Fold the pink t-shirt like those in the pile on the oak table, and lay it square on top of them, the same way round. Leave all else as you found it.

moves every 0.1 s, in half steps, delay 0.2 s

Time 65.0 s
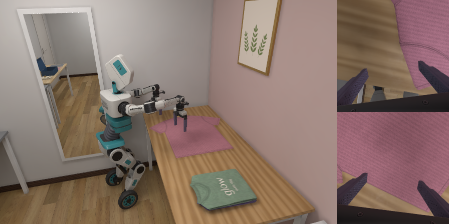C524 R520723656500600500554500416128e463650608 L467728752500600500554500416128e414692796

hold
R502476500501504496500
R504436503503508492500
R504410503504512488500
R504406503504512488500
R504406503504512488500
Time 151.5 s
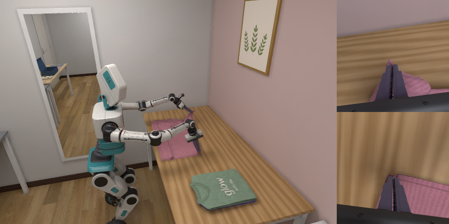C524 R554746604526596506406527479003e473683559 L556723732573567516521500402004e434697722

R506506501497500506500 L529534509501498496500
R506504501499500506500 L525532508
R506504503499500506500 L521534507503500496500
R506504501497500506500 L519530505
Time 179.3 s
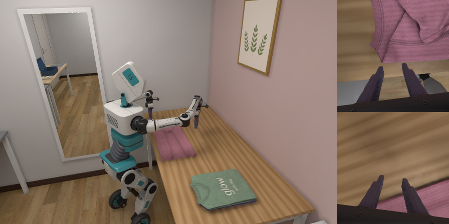C524 R556731677500600500473500404046e525678611 L450739741500600500526500403047e381699755

L539500482500508500500 B500500525
L539500482500510498500 B500500525
L538500480500510498500 B500500525
L537500482500510500500 B500500525
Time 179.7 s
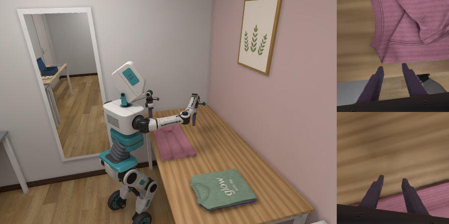C524 R552731689500600500481500402046e526678621 L450739741499600500526500404047e381699752

L539500482500510500500 B500500524
L539500482500510498500 B500500524
R500500498 L539500482500510498500 B500500524
L537500482500510500500 B500500524
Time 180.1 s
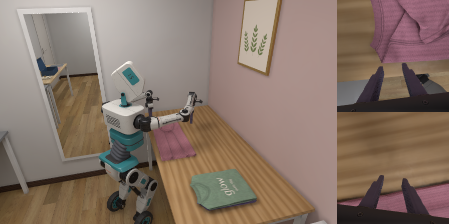C524 R547731700500600500488500401046e527678630 L450739741500600500526500403047e380698749

L537500482500510500500 B500500523
R500500498500502500500 L537500484500510500500 B500500523
L537500484500508500500 B500500523
L535500483500508500500 B500500522
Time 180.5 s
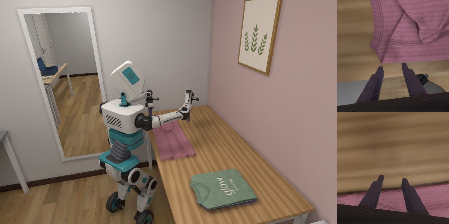C524 R542731710500600500495500400046e526678639 L450739741500600500525500403047e380697745

R502500498 L535500483500510498500 B500500522
L535500483500510498500 B500500521
R502500498 L533500483500508500500 B500500521
L533500485500508500500 B500500520
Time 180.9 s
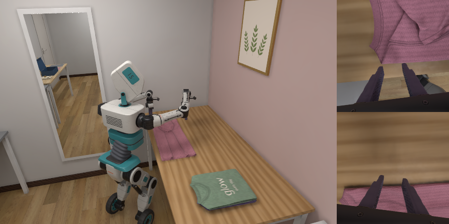C524 R536731719500600500502500400046e525678647 L450740741500600500525500403047e379696742

R500500498 L533500485500508500500 B500500520
R501500496 L533500485500508498500 B500500519
R503500496 L530500487502508498500 B500500518
R502500498500502500500 L530500487502508500500 B500500518
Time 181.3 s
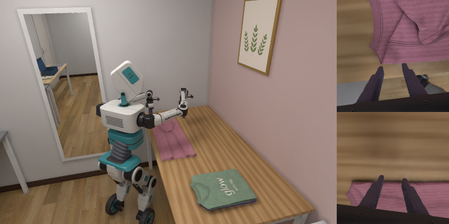C524 R530731727500600500508500400046e524678654 L451740740500600499525499403047e380695738

R502500498 L529498486500508500500 B500500517
L527498486500506500500 B500500516
R503500496 L527500486500506500500 B500500516
L526502488500506500500 B500500515
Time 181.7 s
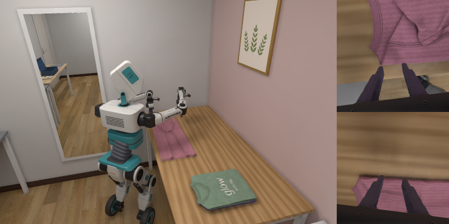C524 R526731733500600500512500401046e523678660 L451739740500600500525500403047e380694735

R503502496 L524500490500506498500 B500500514
R503500496 L524500488500508498500 B500500513
R503500496 L522500489500506500500 B500500513
R503500496500502500500 L522500491500504500500 B500500512
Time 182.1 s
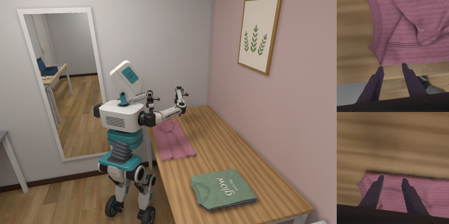C524 R521731738500600500517500401046e522678665 L452739740500600500524500403047e380693732

R503500496 L520500491500504500500 B500500511
R505500497 L518500491500506500500 B500500510
L517500493 B500500509
R502500498 L517500493500504500500 B500500509
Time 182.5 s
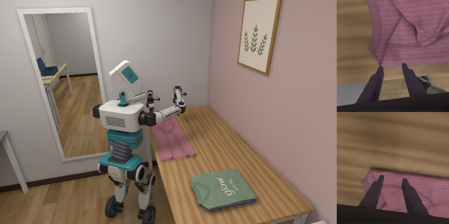C524 R518731742500600500519500402046e521678668 L452740740500600500524500403047e381692730

R503500496 L515500492500504500500 B500500508
R503500496500502500500 L513500494500504500500 B500500507
R505500497 L513500494 B500500505
R505500497 L511500496500502498500 B500500504
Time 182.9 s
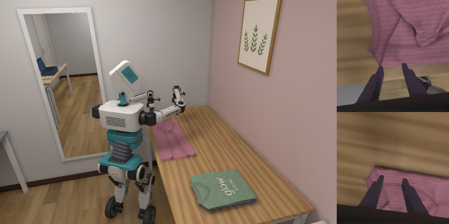C524 R516731744500600500522500402046e521678671 L453740739500600500524500403047e382691728

R505500497 L509500495500504498500 B500500504
R503500496 L507500495 B500500503
R503500496 L507500497 B500500502
R503500496500502500500 L507500497
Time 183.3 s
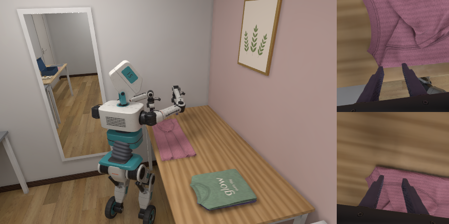C524 R515731745500600500522500402046e521679671 L454740739500600500522500403047e382691727

R503500496
R502500498 L502500498500502500500
R502500498
hold
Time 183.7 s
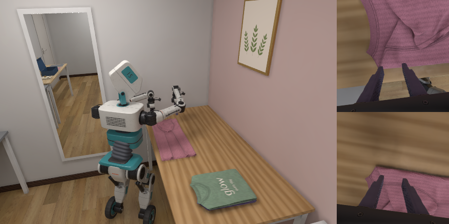C524 R515731744500600500521500402046e521679671 L455740739500600500522500403047e383691727

hold
hold
R497512508 L500506500
R492524515 L500514500e498500502
R491532517 L502520502e493496503
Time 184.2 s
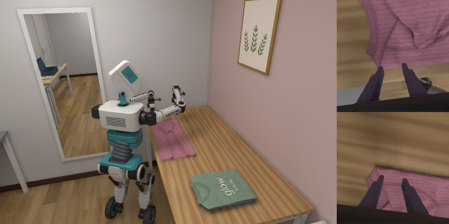C524 R516731744500600500521500402046e521679671 L455740739500600500522500402047e383691726

R491536517 L502522502e495496503
R492542515 L500524502
R494544513 L502524502
R497544508 L502524502
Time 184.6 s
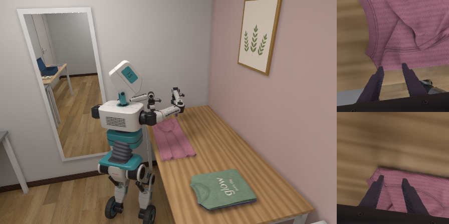C524 R513738748500600500522500402046e519682674 L455744739500600500522500402047e382691727

R499542504 L502522500
R500536500 L500518500
R500528500 L500516500
R500516500
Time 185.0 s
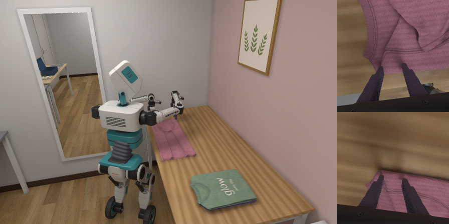C524 R513748749500600500521500402046e518687674 L455749739500600500522500402047e382694727

R500506500
R500500500
hold
hold
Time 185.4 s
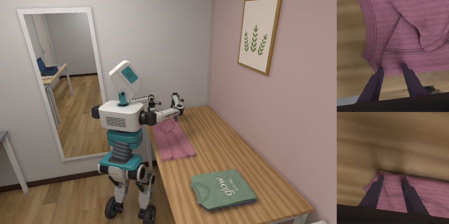C524 R513751749500600500522500402046e518688674 L455751739500600500522500402047e382694726

R500502500 L500502500
R500504500 L500504500
R500506500 L500504500
R500508500 L500504500
R500508500 L500504500
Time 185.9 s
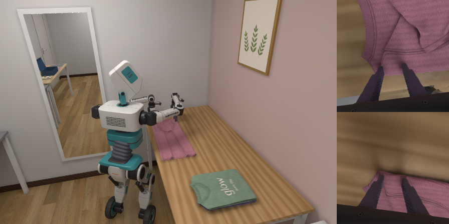C524 R513751749500600500522500402046e518688674 L455751739500600500522500402047e382694726

R500506500
R500504500 L500502500
R500506500 L500504500
R500508500 L500504500
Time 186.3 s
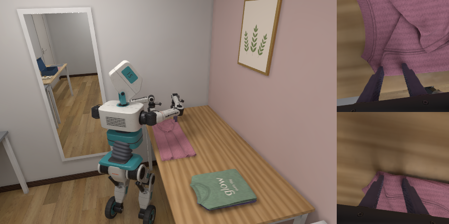C524 R513753749500600500522500402046e518689674 L455752739500600500522500402047e382695726

L500504502
R500504500 L500504502
R500506500 L500504500
R500508500 L500504500
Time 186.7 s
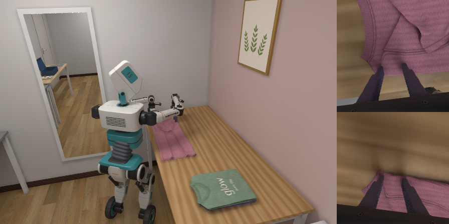C524 R513753749500600500522500402046e518689674 L455753739500600500522500402047e382695726

R500508500500500500494 L502504500500500500494
R500508498 L502506498
R501510494500498500490 L501506496500500500490
R501510494 L501504494
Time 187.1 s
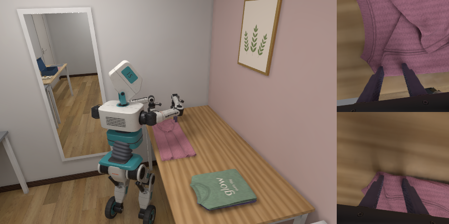C524 R513754749500600500522500402046e518689674 L455753739500600500522500402047e382695726

R501510494500500500492 L501506494500500502490
R501510492 L501506494
R501510492498500502494 L503506492500500500490
R503510492 L501508494498500500490
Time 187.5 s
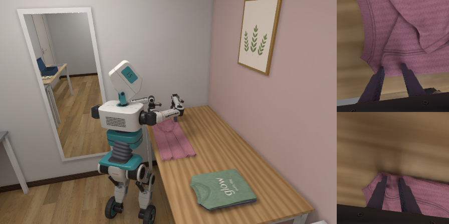C524 R513754748501600501522501403028e519689673 L455753738500600500522501402037e382696726

R503510494500500500494 L501508494498500500490
R503510492 L501506492498498500490
R503510492498500500493 L501506492500498500490
R503510492 L503508494498500500490
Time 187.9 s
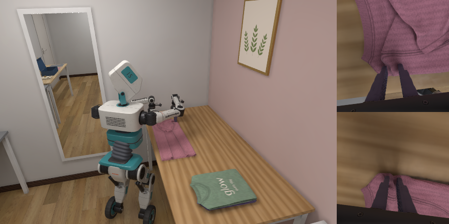C524 R513754747500600501522501403018e520690672 L456753737500600501522501402027e382696726

R501512492498502500495 L503508494498500500490
R504512490 L501506494498500500491
R504510490 L501508492498500500492
R504512490 L501506494
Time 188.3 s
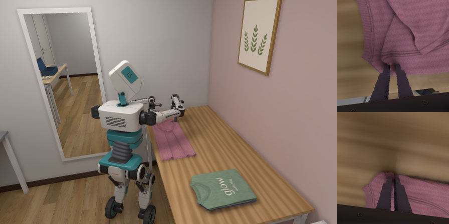C524 R513754746501600501522500402007e520690671 L456753736500600501522500402008e382696726

R504512490 L501506494
L501508494500500502495
R503512492498500502500
R503510494
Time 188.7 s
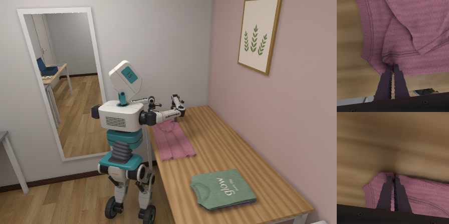C524 R513754745500600501522501402007e521690670 L456753735500600501522501403004e382697726

R503512496498500500500
R503512496
hold
hold
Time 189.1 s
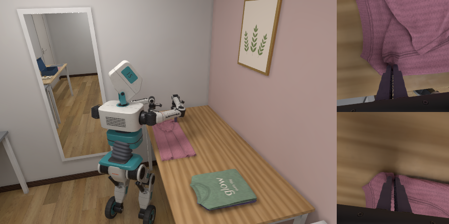C524 R513754745500600501522501402007e521690670 L456753735500600501522501402004e383696726

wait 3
R503510496
R503504494 L500500498
R503494492500500500500 L501492496
R503484492 L501482494500500500500
R503474494502500500495 L501474494502500500500
R501470496 L501472496
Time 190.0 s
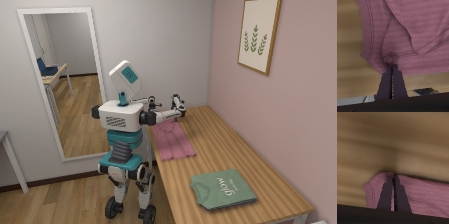C524 R514752744500600501522501402006e522689669 L456751734500600501522501402004e383696726

R501472496 L501472494502500500500
R501476496 L501476496
R501480496502500500500 L500480498502500502500
L500488498
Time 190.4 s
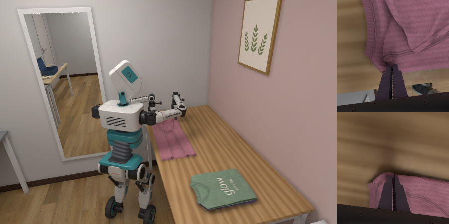C524 R514746743500600502522502402003e523687668 L457746733500600502522502402004e383693726

R502496498
hold
hold
hold
hold
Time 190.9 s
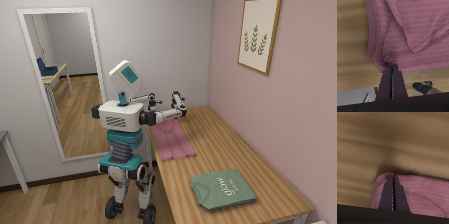C524 R514744743499600503522503403003e524687667 L457744733499600503522503403004e384692726

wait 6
R500490498502500498500 L500488498500500498500e493488505
R501476496505500497500 L501476494499500496500e489480508
R501468492507500497500 L502470490499500494500e486476510
R502466490505502497500 L502468490499500494500e489480508
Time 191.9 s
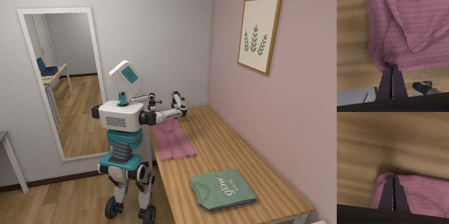C524 R514742742501600504522504403003e525686666 L457742732501600502522502403004e383690727

R504464488505502497500 L502466488499500494500e489488506
R504462488507500495500 L502462486499502492500e491488507
R504460485509500495500 L505460483499502492500e493486505
R503458480507500495500 L505458479497500491500e489478506
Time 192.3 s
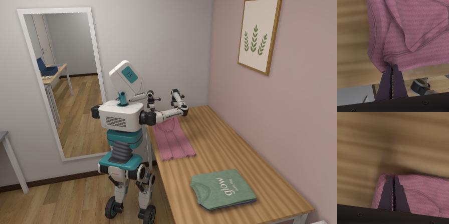C524 R515734740504600509522508403003e528683662 L457734730506600502522501402004e380686728

R503456478507500495500 L506458477497500491500e487464508
R504456476509502493500 L504458474499500492500
R506456473509502493500 L505456470500500490500
R507454469511502494500 L505454468498500489500
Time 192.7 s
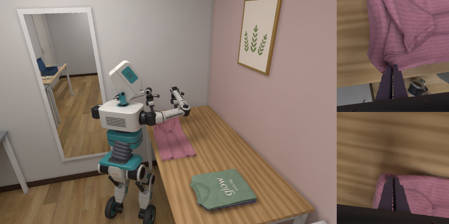C524 R516725735508598516521513403003e531680656 L458725725513599502522499402004e378680730

R508454465511502494500 L508454463498500489500
R509454459511502492500e518482452 L509454457500500490500
R509456455511502492500 L509456455500500490500e502474498
R510458453511502494500 L510456453500500490500e500464498
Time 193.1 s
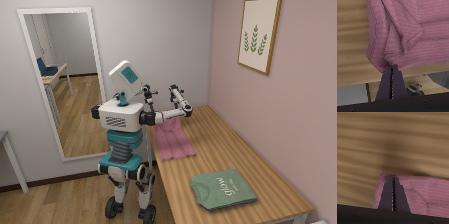C524 R517715728514596524521521404003e535677647 L460715717521598501522497402004e378677730

R510462453511502494500 L510462451499500492500e503468496
R510464451511502494500 L510466449499500492500e509476493
R510470451511502494500 L510468451500500490500e509482493
R510472453511504494500 L510472451499500492500
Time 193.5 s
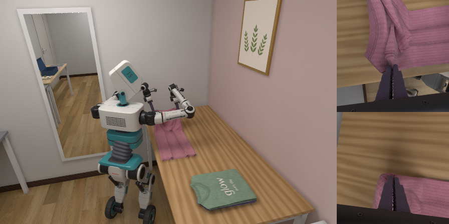C524 R519706717520592533521528406003e538675635 L462706706528596502522495402004e379671729

R509476455511504494500 L510476451499500494500
R511478455511502494500 L512478453499500494500
R511480455509502495500 L511480455499500492500
R509482457509504495500 L509482455499500494500
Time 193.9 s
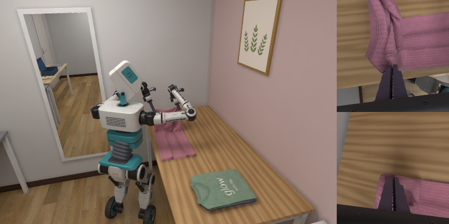C524 R522701707525588540520536409003e539675622 L465700695533594502521494403004e382668727

R508486461509504495500 L507486459499500494500
R508488463509502495500 L508488461501500494500
R508490465507502497500 L508490465501500496500
R507492469507502497500 L507492469499500496500
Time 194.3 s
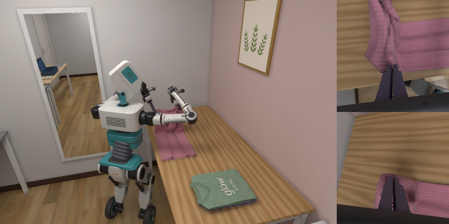C524 R523697698529584546520541411003e538676610 L466697686538592502521493403004e385666725

R505496483 L503496480
R501498494
hold
hold
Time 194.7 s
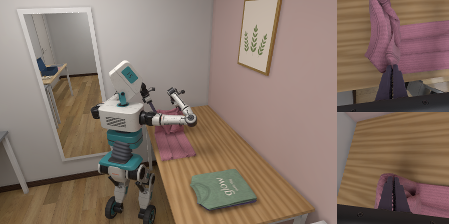C524 R524696693530582548520544412003e537676604 L467696682540592502521493403004e387665724

hold
hold
hold
hold
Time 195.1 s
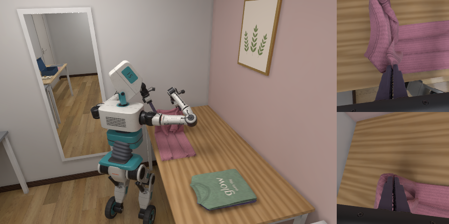C524 R524696694530583548520543412003e537676604 L467696682540592502521493403004e387665724

hold
hold
hold
hold
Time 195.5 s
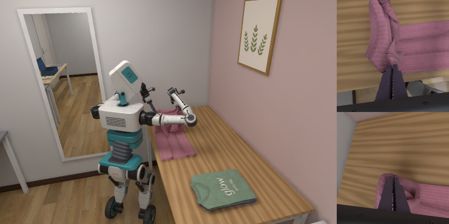C524 R524696694530583548520543412003e537676604 L467696682540592502521493403004e387665724

hold
hold
hold
hold
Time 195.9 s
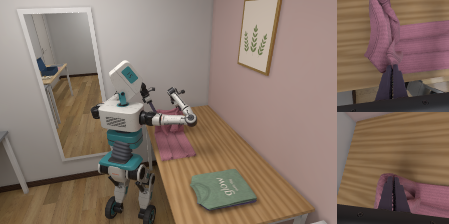C524 R524696694530583548520543412003e537676604 L467696682540592502521493403004e387665724

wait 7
R500500502
R501500504 L501500504 B498500500
R503500509 L503500509 B496500500
R504500511 L504500511 B494500500
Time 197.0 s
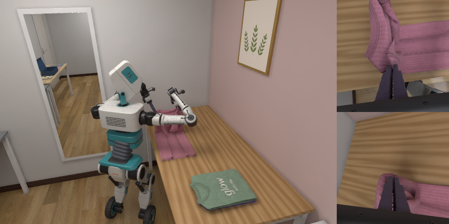C524 R524696694530583548520543412003e537676605 L467696682540592502521493403004e387665723

R506500515502500498500 L506498515502498500500 B492500500
R507498521 L507500521 B490500500
R506498523 L506500523500500500500 B488500500
R508500526 L508500526 B487500500
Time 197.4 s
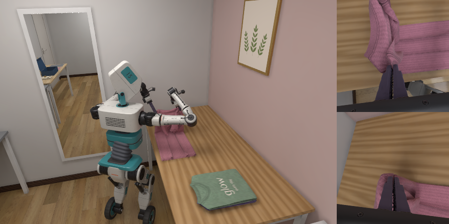C524 R525696694531582548520544412003e537676604 L468696682540592502522493403004e385665720

R510500528 L510498526 B486500500
R510500528 L510500528 B485500500
R509498530 L509500530 B484500500
R509498530 L509500530 B484500500
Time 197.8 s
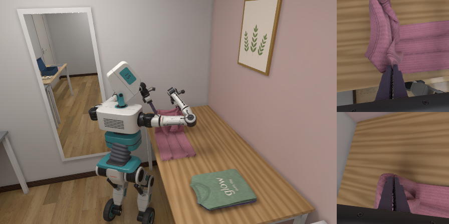C524 R525696694531582548520544412003e536676604 L468696682539592502522493403004e382666715

R511500530 L509500530 B485500500
R509500530 L509500530 B486500500
R510500528 L510498528 B486500500
R508500524 L508498524 B487500500
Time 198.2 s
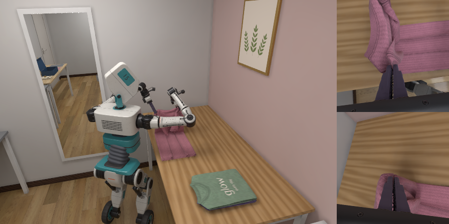C524 R525696694531582548520544412003e534676603 L468696682540592502522493403004e379667710

R507500519 L507500519 B489500500
R505500519e500496510 L505500519 B491500500
R505500517e498490510 L503500517 B492500500
R504498511e499494508 L502500511 B494500500
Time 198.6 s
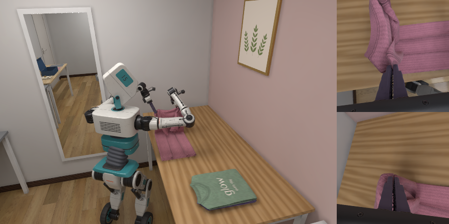C524 R525696694531582548520544412003e533676602 L468696682540592502522493403004e378667705

R501498506 L503500507 B496500500
L502500502
R498500500 L498500498
B501500499
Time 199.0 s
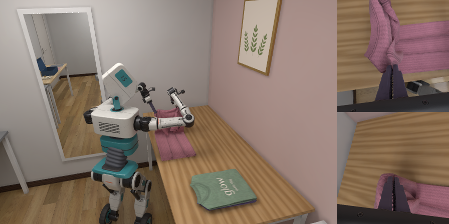C524 R524696694531582548520544412003e532675601 L468696682540592502522493403004e377667703

R498500500 L498500500 B500500497
L498500500 B500500496
R497500504 L496500499500498500500 B500500495
R495500507500498500500 L495500503 B500500495
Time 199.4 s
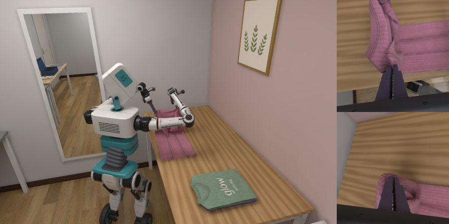C524 R525696693531582548519544412003e532675600 L468696682540592502521493403004e378667704

R494500509 L495500507500498500500 B500500494
R494500509500498500500 L495500505 B500500493
R494500511 L493500505500498500500 B500500491
R492500513502498500500 L493500507500496500500 B500500490
